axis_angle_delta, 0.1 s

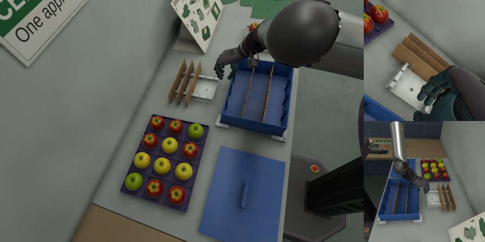R 545 -189 121, 2 2 -100, 100 5 2, 16, tips 15 31 125, 22 62 125, 4 62 125, -13 63 121, -27 64 109. Base. Camera 451 376 770, 27 -42 -87, -94 -33 -13

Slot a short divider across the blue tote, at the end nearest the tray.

position: 7.4 0.8 -0.1; rotation: -0.52 0.30 -0.80 1.8; gripper: 1.6; thumb: 0.0 0.0 0.0; index: 0.0 0.0 0.0; middle: 0.0 0.0 0.1; ring: 0.0 0.0 0.0; little: 0.0 0.0 0.0
